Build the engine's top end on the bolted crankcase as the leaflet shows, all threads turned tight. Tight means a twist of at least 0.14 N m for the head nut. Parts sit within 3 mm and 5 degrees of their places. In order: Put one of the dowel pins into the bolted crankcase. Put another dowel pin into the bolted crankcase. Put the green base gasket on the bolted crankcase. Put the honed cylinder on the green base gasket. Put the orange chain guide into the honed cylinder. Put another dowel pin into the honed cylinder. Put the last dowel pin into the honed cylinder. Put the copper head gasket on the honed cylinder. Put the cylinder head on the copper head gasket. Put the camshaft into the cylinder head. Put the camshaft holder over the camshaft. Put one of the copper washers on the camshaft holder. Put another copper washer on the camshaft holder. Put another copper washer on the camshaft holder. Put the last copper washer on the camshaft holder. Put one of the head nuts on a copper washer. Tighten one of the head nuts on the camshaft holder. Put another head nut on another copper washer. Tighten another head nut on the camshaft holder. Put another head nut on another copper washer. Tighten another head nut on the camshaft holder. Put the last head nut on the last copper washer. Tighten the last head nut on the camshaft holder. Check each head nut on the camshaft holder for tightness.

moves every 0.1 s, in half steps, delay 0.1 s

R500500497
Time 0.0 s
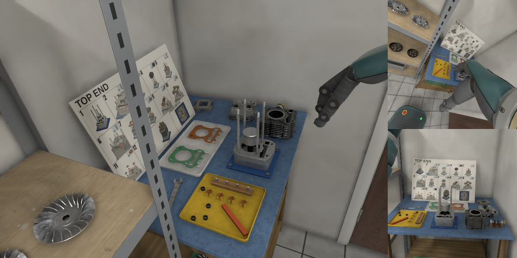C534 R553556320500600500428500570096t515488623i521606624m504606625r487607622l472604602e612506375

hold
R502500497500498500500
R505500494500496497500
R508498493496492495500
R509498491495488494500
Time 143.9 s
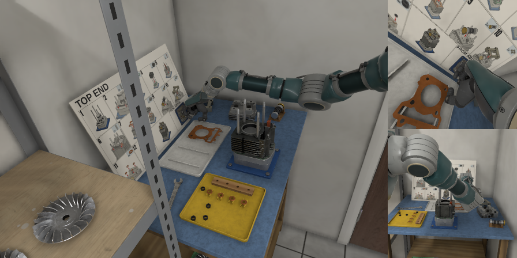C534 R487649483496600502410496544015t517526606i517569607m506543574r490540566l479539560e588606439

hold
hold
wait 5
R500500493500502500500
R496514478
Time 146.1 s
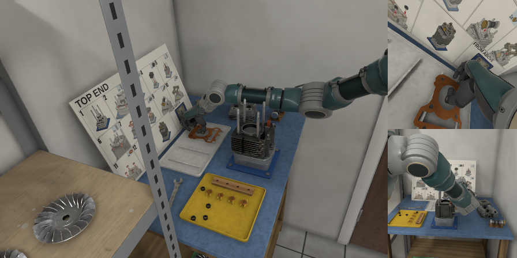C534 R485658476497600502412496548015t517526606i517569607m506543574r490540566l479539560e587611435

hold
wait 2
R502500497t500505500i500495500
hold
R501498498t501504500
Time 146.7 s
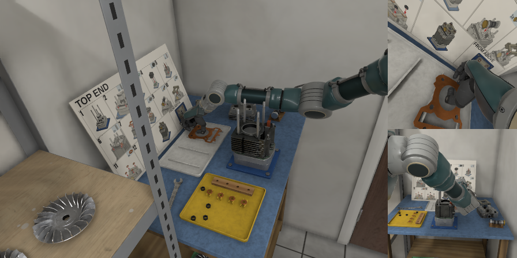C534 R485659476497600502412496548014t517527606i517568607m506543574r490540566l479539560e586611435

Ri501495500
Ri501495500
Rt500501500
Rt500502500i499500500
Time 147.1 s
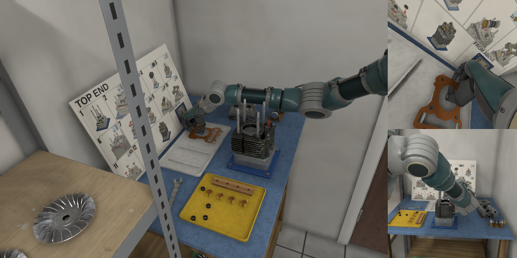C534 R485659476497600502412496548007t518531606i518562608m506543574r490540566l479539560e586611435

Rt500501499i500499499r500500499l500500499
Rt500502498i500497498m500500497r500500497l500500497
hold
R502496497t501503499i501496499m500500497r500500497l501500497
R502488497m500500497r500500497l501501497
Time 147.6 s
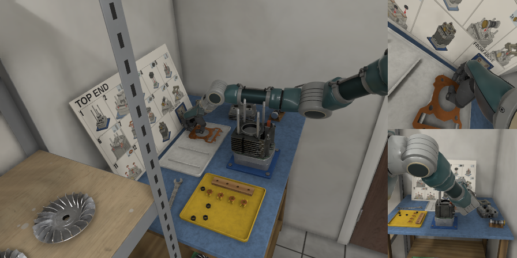C534 R485658476497600502412496548005t517532605i518560607m506543572r490540564l479539557e586611435

R501482498t500502500m500500497
R501480498i500496499m500500497r500500497l500500498
R501474498t500503499m500500497l500501498
R502462497
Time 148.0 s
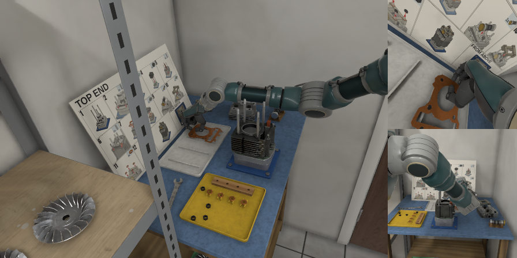C534 R485656476497600502412496548005t518532606i518560608m506544568r490540560l479540554e587610435

R503442495t500503498m500501498r499501498
R506422494
R512408493
R518406491
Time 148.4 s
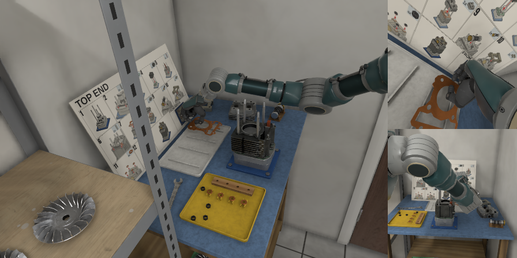C534 R486647476497600502412496547005t518532607i518559608m506544566r490541558l479541553e588608438

R524408485m500500499r500502499l500500499
R531410482
R538414480
R547418476
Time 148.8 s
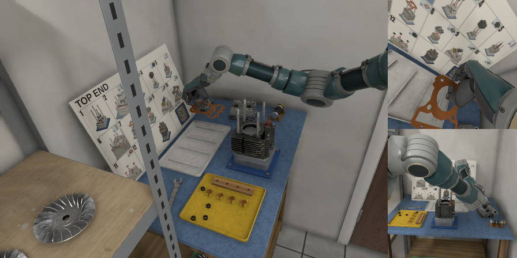C534 R490627474497600502412496547005t518532607i518559608m506545565r490542558l479541552e591604442

R555426472
R559432470e540482522
R566440467
R572448464
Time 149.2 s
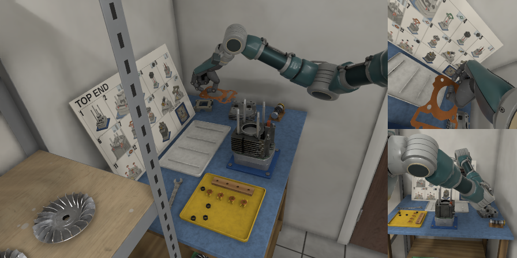C534 R502609468496600503412495547005t518532607i518559608m506544564r490543557l478541552e598601447

R576458462
R580464460
R583476459
R584486457
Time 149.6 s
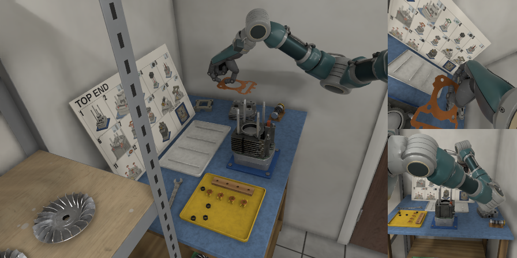C534 R518600461496600503412495547005t518532607i518559608m506544564r490543557l478541552e610599450

R574498461
R560510468
R539516478
R518514491
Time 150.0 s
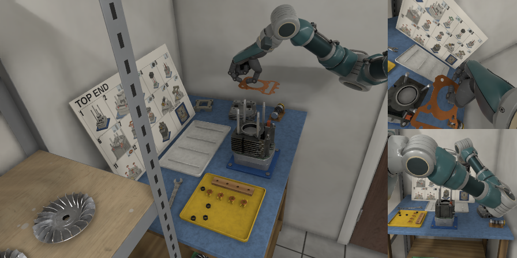C534 R534599453496600503412496547005t518532607i518559608m506544564r490543557l478541552e625598450

hold
R499502497
hold
hold
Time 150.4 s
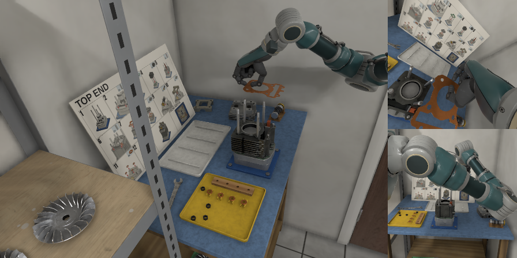C534 R536601452497600502412496547005t518532607i518559608m506544564r490543557l478541552e628599449

hold
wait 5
R491502477
R477506458501498498500
R471506449504498498500
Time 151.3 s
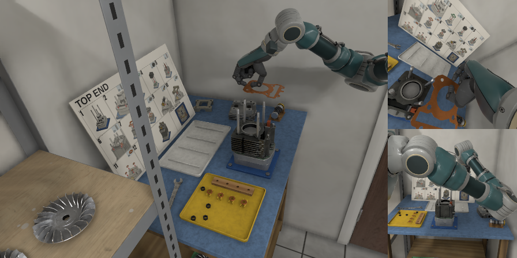C534 R535602451497600502412496547005t518532607i518559608m506544564r490543557l478541552e627599449

R471506449503498495500
R474506449
R475506452502498497500
R481504463
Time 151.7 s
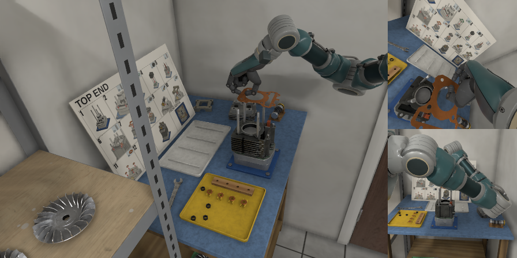C534 R529603441500600504411498546005t518532607i518559608m506544564r490543557l478541552e617602448

R488504475501500498500
R494506487
R499506494
R502508497
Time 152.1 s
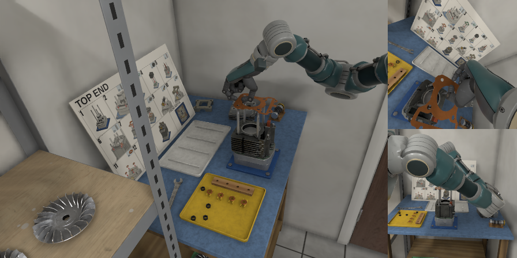C534 R526605435501600505411499546005t518532607i518559608m506544564r490543557l478541552e611603447

R502508497
R499508497
R499510497
R501510498
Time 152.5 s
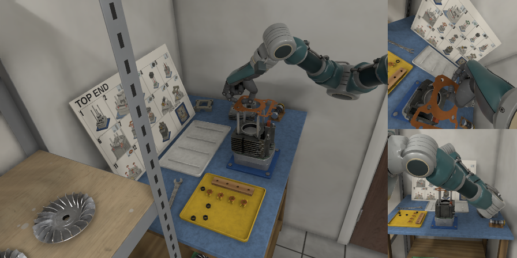C534 R526607435501600505411499546005t518532607i518559608m506544564r490543557l478541552e612604447

R502508497
R501508498
R499508497
hold
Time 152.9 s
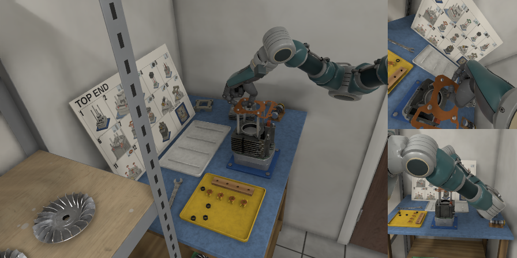C534 R526609435501600505411499546005t518533606i518560608m506544564r490543557l478541552e614605446

hold
R502500497
hold
hold
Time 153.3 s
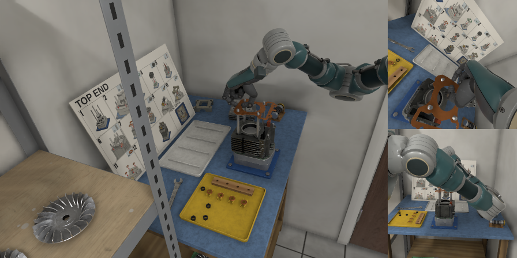C534 R526610435501600505411499546005t518533606i518560608m506544564r490543557l478541552e614605446

R499498497
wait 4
Ri501497498
Rt500501499i500499499
Rt500499500i500501500
Rt500498500
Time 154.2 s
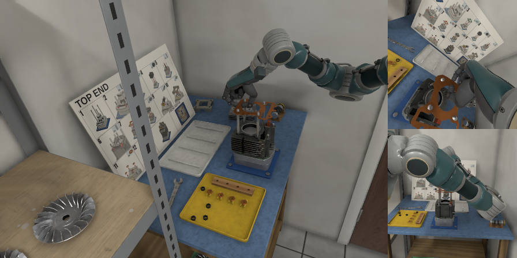C534 R526610435501600505411499546005t518533606i518560608m506544564r490543557l478541552e614605446

Rt500497500i500502500
Rt500497500i500503500
Rt500495500i499506500m500500501r500500501l500500501
Rt499492500i499509500m500499505r500500502l501498502
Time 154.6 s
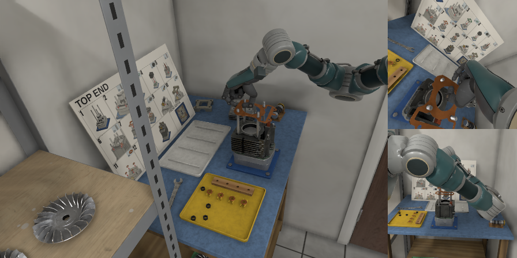C534 R526610435501600505411499546008t518530607i518561608m506544564r490543557l478541552e614605446

Rt499495500m500499507r500497504l500499505
Rt499497500m500499507r500497504
Rm500500505r500499502l500499503
R502488497r500500502l501499503
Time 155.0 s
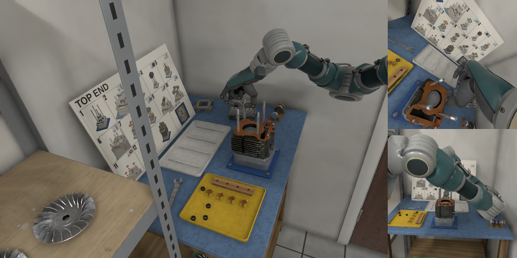C534 R526610435501600505411499546019t517523607i517571608m506543571r490540561l478539556e614605446

R502478497r500500502l501500502
R499480497m500500501
R499488497r500500502l500500501
Rr500500502l500500501
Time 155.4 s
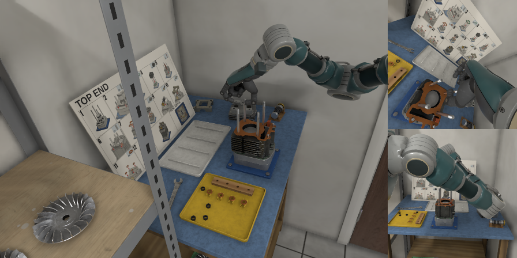C534 R526607435501600505411499546020t517523607i517571608m506543574r490540564l479539559e612604447

Rr500500502
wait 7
Ri499501501
Rt501496506i499506508
Rt502485515i498518516
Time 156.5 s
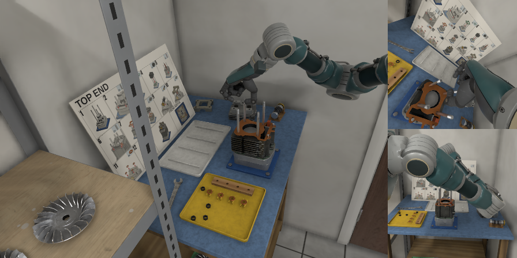C534 R526606435501600505411499546020t517522607i517571609m506543574r490540566l479539560e612604447

Rt502474517i499528514
Rt498471510i500524507
Rt497480502
Ri500506499
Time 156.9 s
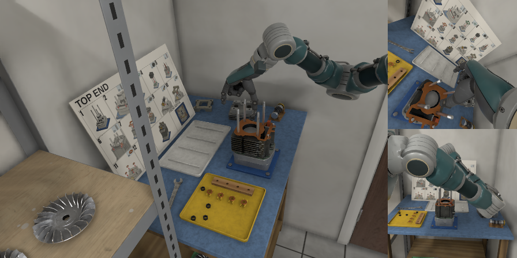C534 R526606435501600505411499546064t517494624i515602625m506543574r490540566l479539560e612604447

Ri500503499
hold
hold
R502478504500498500500t500501500i500499500
R503458517500496500500i500501500
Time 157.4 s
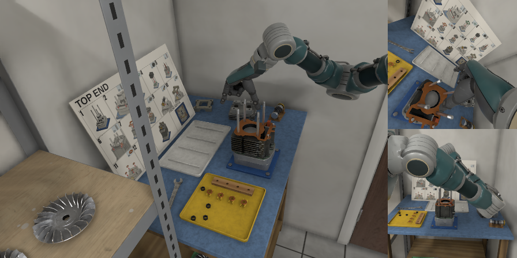C534 R526606435501600505411499546070t516489623i515603624m506543574r490540566l479539560e612604447

R510464550500496500500
R515488582499494502500i500503499
R518516599497492501500
R519536597497492501500
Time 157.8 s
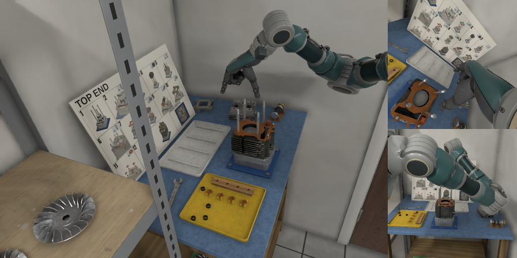C534 R527600443501600505410499543068t516490623i515602625m506543574r490540566l479539560e616599450

R517548593499494502500
R517554590500494500500
R516560588500492500500e533508491
R517562586499492502500e521512490
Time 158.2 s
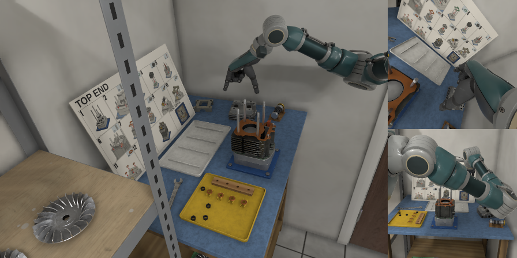C534 R531608464500600502408499538068t516490623i515602625m506543574r490540566l479539560e627598450

R518564584499494502500
R518564584500494500500
R516564583500494500500
R514564579500492500500
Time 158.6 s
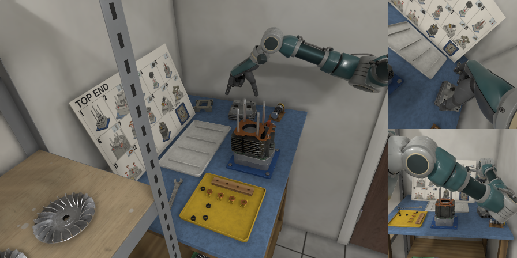C534 R534622484500600501406500533068t516490623i515602625m506543574r490540566l479539560e630600448

R512556565
R509542547501496503500
R506522528
R505510511
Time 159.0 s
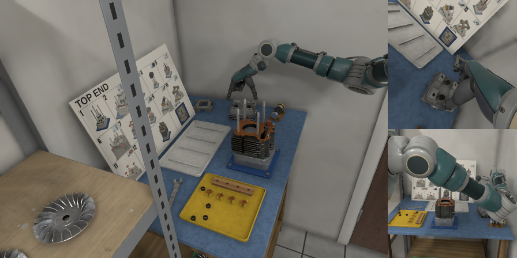C534 R537636501500600500404500528068t516490623i515602625m506543574r490540566l479539560e626601448

R502502501501500498500
hold
hold
hold
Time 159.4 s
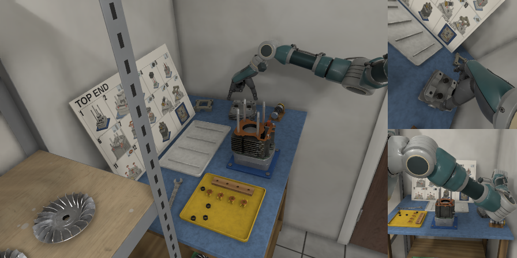C534 R537638503500600500404500528068t516490623i515602625m506543574r490540566l479539560e625601448

hold
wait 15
R496512473
R493526452500498500500
R495528453
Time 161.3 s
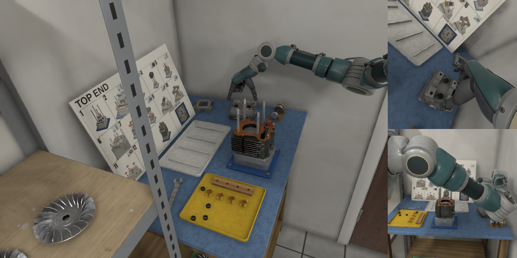C534 R537639501500600500404500528068t516490623i515602625m506543574r490540566l479539560e626602448

R496518471
R498512484
R500510493
R502510497
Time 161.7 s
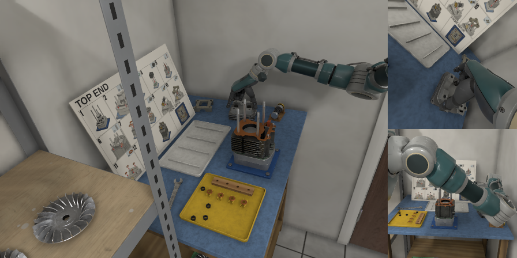C534 R536643495500600500404500527068t516490623i515602625m506543574r490540566l479539560e628605445

R501510498
R499512497
R499510497
R502506497
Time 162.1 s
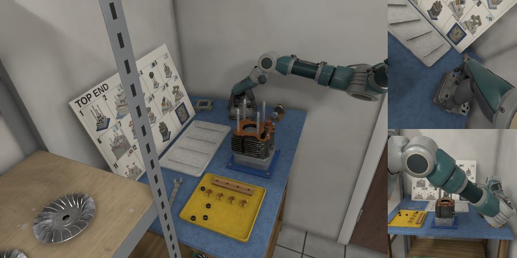C534 R536646495500600500404500527068t516490623i515602625m506543574r490540566l479539560e628606445

hold
hold
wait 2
Rt500509501i500495500
hold
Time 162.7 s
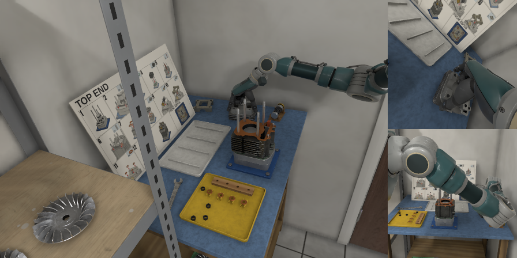C534 R536647494500600500404500527068t516490623i515602625m506543574r490540566l479539560e628606445

Rt499508501i500497500
Rt499506500i500505499
Rt500507501i500499500m500500499
Rt500514501i500490502m500500497r500500497l501500498
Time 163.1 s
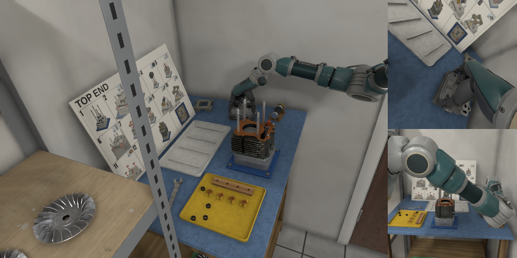C534 R536647494500600500404500527058t515498624i515597626m506543574r490540566l479539560e628606445

Rt501520501i501480503
Rm500500497r500500497l501500497
R499498497500502500500t500521501m500500497r500500497l501500497
R498498499500508500500i500483502m500500497
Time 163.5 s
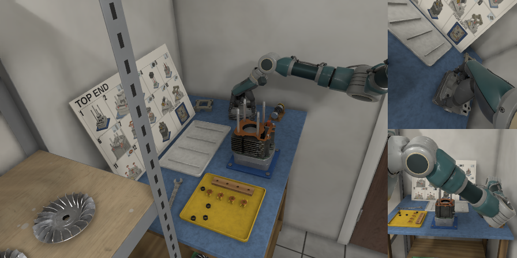C534 R536647495500600500404500527054t516500625i515595627m506543571r490540563l479539557e628606445

R496498499502516501500m500500497r500500497l500500498
R492498502502528501500t502522500m500500497r500500497l500500498
R488498504502540501500
R484498506502548501500t506522500m500500497r500501498l500501498
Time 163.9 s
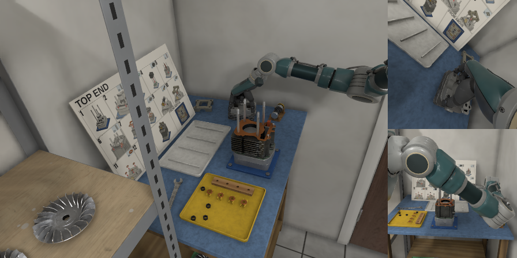C534 R535647495500600500406500535054t513499625i516594627m506543568r490540560l479539555e628607444

R483498508502556501500
R484498513500564500500
R484498516503568499500m500501498r500501499l500501499
R486498517503572499500
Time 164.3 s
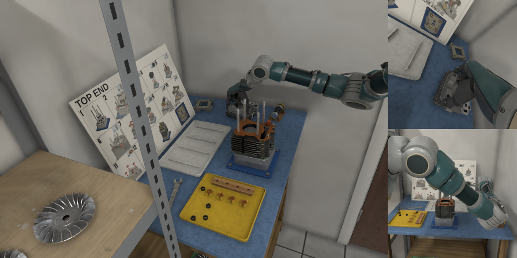C534 R531647497500600500430500571054t515500625i516595627m506543565r490541558l479540553e622611441

R489498519503574499500
R493498522503574499500m500501499r499501499l500501499
R494498523503574499500
R497498522503572499500
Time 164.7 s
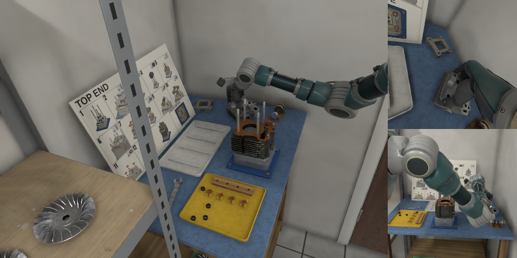C534 R529647502500600500475500597055t515500625i516595627m506545563r490541557l478541552e607615438

R501498520503566499500
R505496518503562499500
R507496514503556499500
R508496513503546499500
